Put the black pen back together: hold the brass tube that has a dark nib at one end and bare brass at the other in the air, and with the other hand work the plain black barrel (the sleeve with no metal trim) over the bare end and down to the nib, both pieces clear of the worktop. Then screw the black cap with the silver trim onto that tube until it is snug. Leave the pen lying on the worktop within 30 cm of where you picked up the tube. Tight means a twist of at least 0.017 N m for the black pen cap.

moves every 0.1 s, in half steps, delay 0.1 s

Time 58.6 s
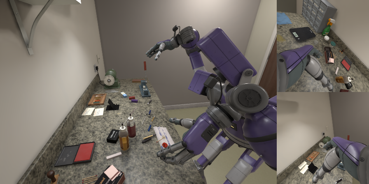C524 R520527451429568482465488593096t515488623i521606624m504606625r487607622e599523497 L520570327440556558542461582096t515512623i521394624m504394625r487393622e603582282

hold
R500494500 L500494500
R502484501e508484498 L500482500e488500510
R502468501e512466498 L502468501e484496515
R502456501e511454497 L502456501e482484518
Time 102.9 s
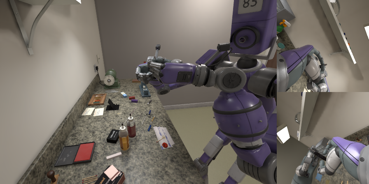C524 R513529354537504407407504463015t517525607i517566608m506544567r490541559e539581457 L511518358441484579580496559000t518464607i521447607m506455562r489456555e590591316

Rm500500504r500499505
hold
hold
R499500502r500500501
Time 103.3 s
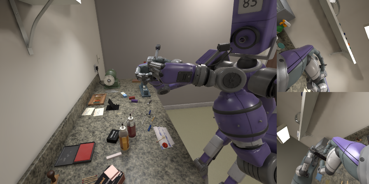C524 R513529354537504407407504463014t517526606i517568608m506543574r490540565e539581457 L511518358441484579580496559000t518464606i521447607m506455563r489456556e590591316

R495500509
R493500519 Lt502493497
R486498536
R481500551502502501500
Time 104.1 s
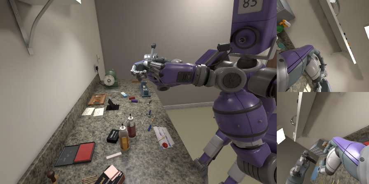C524 R508532371534511406406507467014t517527606i517568608m506543574r490540566e542580469 L511518358441484579580497559000t519464606i521447607m506455563r489456556e590591316

R500556592542514497500 L500500500483496525500
R503560591545516496500 L500500500474492534500
R504558589544516498500 L500500500472490537500
R502560589547516497500 L499498497470492541500
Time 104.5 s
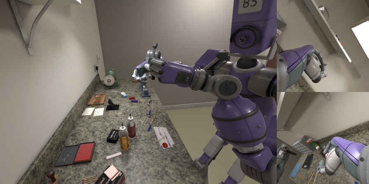C524 R508546391524539411403517482014t517527606i517568608m506543574r490540566e549573487 L511517358441484579576522561000t519464606i521447607m506455563r489456556e593594316

R502558589545514496500 L498498499470492541500
R501560590545514496500 L499500497469492543500t501492497
R503560587545514496500 L500500500470492541500t502490496i501511492
R503560587547516497500 L500500500469492543500t501492497i500509493
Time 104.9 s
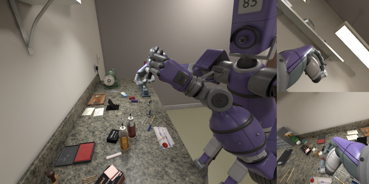C524 R508559411516565426403523500014t517527606i517568608m506543574r490540566e558564500 L511517358441484579560557557000t519464606i521447607m506455563r489456556e597596312

R502562589547516497500 L500498500469492543500t501490496i501511492
R500562588544516498500 L499498497470492541500t501489495i502512491
R500562588544516498500 L499498497471492539500t501487494i502514489
R501560586545516496500 L500498500472492537500t502485492i503515487
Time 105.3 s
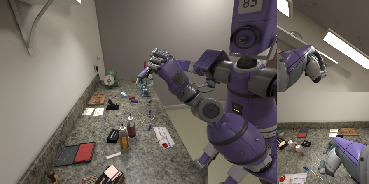C524 R508574431509586450404522520014t517527606i517568608m506543574r490540566e567555509 L511517358441484579534584543000t520464606i520447607m506455563r489456556e599593307

R501562586545516496500 L500498500477494531500t502483491i504517486
R501564586545516496500 L498500499486496520500t501485492i504516488
R503566587545516496500 L500500500493498510500t500490496i503512491m500500499r500500499
R503564582544514498500 L500498500496500503500t499495498i502508493
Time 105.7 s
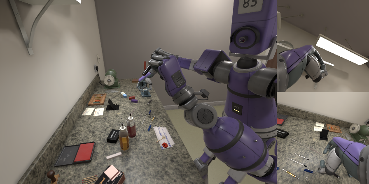C524 R508588451508598480408515537014t517527606i517568608m506543574r490540566e572549512 L510517358440484579515594531000t520463606i519447607m506455563r489456556e598589304

R507560571537512499500
R514562561530512498500
R519560550523508498500 Li502509494m500500501r500500501
R525558544519506498500
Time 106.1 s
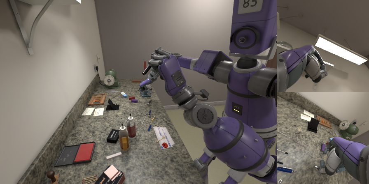C524 R511602467509599505413506548014t517527606i517568608m506543574r490540566e574546513 L510517358441484579515594530000t520463606i519447607m506455562r489456555e598588303

R526556538516506499500
R524554537513506500500
R518540527510504498500
R512528520507502499500
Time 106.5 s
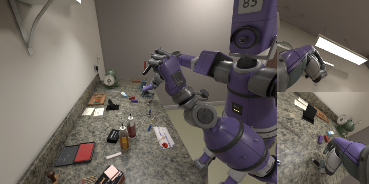C524 R516613476510598515415501552014t517527606i517568608m506543574r490540566e576543514 L510517358441484579515594530000t520463606i519447607m506455563r489456556e598588303

R506516510504502500500
R503504504
hold
hold
R501504498
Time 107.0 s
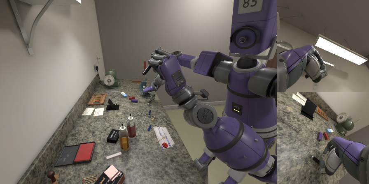C524 R517616478511598518415500553014t517527606i517568608m506543574r490540566e576543514 L510517358441484579515594530000t520463606i519447607m506455563r489456556e598588303

R501512498
R504522497500502500500
R505526498
R505528498500502500500
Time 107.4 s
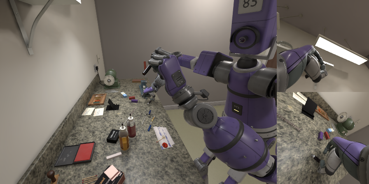C524 R517618477511598518415500553014t517527606i517568608m506543574r490540566e575545513 L510517358441484579515594530000t520463606i519447607m506455563r489456556e598588303

R504524497500502500500
R503518499 Lt498494498
R500510500
hold
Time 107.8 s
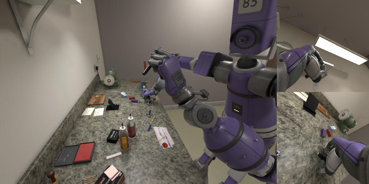C524 R518623477511598517416500554014t517527606i517568608m506543574r490540566e575548513 L510517358441484579515594530000t520463606i519447607m506455563r489456556e598588303

hold
hold
R500502500
hold
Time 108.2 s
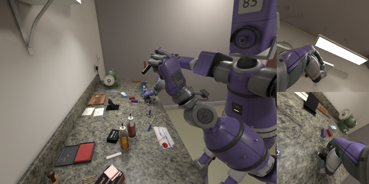C524 R518624477511598517416500554014t517527606i517568608m506543574r490540566e574549513 L510517358441484579515594530000t519464606i519447608m506455563r489456556e598588303

R500504500
R500506500
R500508500
R500500500
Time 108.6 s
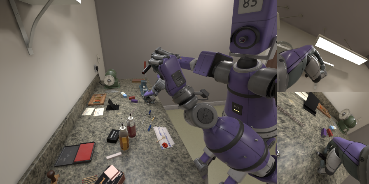C524 R518624477511598518416499555013t517527606i517567607m506543574r490540566e574549513 L511517358441484579515594530000t519464606i519447608m506455563r489456556e598588303

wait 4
Ri499500500
Rt501502500i500497500
Rt500505500i500495500
hold
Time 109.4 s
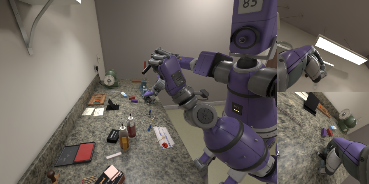C524 R518624477511598517416500554012t517527606i517566608m506543574r490540566e574549513 L510517358441484579515594530000t519464606i519447608m506455563r489456556e598588303

Rt500503500i501495500
Rt500502500i500495500
Ri500495500
Rt500502500i500495500
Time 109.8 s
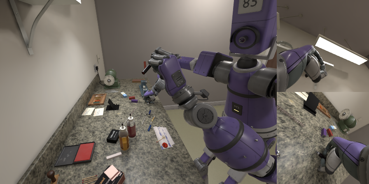C524 R518624477511598517416500554004t517532606i518560608m506543574r490540566e574549513 L510517358441484579515594530000t519464606i519447608m506455563r489456556e598588303

Rt500503500i500495500
Rt500499500i500499500
Rt501506496i501494496m500500499r500500498
Rt502514492i503488492m500500497r500500497
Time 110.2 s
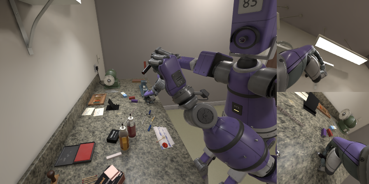C524 R518624477511598517416500554003t517532607i518557608m506543574r490540566e574549513 L510517358441484579515594530000t519464606i519447608m506455563r489456556e598588303

Rt503519489i504484489
R500502500t502516492m500500497r500500497
Rt502513494i503486492m500500497r500500497
Rt501508497i502490495m500500497
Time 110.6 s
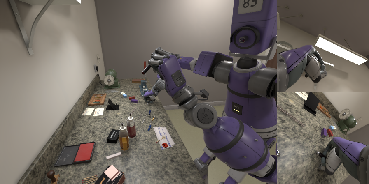C524 R518624477511598517416500554000t518535605i519557607m507543570r490540562e574549513 L511517358441484579515594530000t519464606i519447608m506455563r489456556e598588303

Rm500500497r500500497
Rt501511495i502488493m500500497
Rt501513494i503487492m500500497r500501497
Rt502515493i502485491m500500497 Lt498494497i502509493
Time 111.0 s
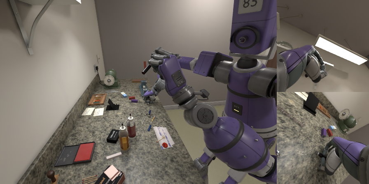C524 R518624477511598518416499555000t517535605i522556607m507543566r490541559e574549513 L511517358441484579515594530000t519464606i519447608m506455563r489456556e598588303

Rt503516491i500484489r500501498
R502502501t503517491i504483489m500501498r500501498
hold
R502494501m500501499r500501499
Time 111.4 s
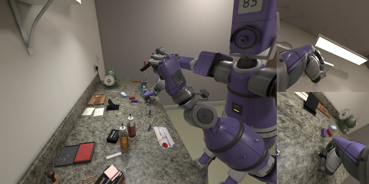C524 R518624477511598517416500554000t517535605i519556607m507544563r490542556e574549513 L510517358441484579515594530000t517463606i520447607m506455563r489456556e598588303

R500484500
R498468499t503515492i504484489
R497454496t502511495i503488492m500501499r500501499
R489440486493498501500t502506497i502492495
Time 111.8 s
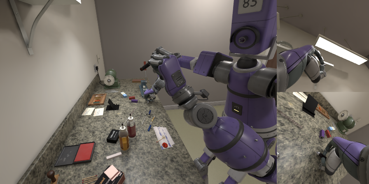C524 R518620477511598518416500554000t517535605i519556608m507545563r490543556e575547513 L510517358441484579515594530000t516463606i520447607m506455563r489456556e598588303

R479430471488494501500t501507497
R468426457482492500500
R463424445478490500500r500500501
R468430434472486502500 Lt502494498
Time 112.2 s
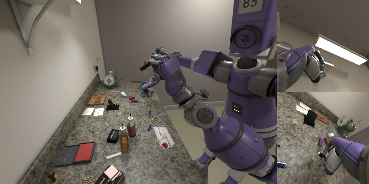C524 R513605470510599508414505551001t518535606i520557608m507546562r490544555e575544513 L511517358441484579515594530000t516463606i520447607m506455563r489456556e598588303

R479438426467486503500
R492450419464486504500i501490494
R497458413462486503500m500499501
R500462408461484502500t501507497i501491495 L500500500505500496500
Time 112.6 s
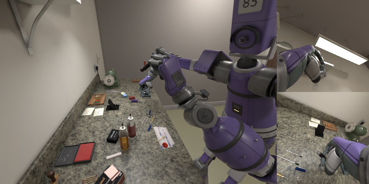C524 R509592452508599485409514539001t518535606i519556608m507546562r490544556e572549512 L511517358441484579515594530000t517463606i520447607m506455563r489456556e598588303

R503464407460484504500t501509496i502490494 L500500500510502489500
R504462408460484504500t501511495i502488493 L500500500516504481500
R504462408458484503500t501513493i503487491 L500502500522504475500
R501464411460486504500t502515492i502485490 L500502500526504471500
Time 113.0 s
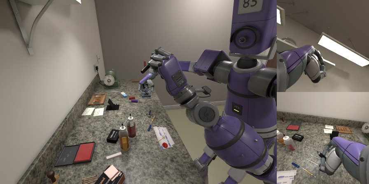C524 R510583431509590458405520522001t517535606i522556608m507545563r490544556e568556509 L510517358440483578525589538000t517463606i520447607m506455563r489456556e598590305

R501466411460486504500t503517491i500484489 L500502500529504470500
R501466406458484503500i503483488e471540469 L500502500530504468500t502493497
R501464406458484503500 L500502500530504468500t503490496i501511492
R501464406460484504500t503517491 L500500500528504467500t502493497i500509493
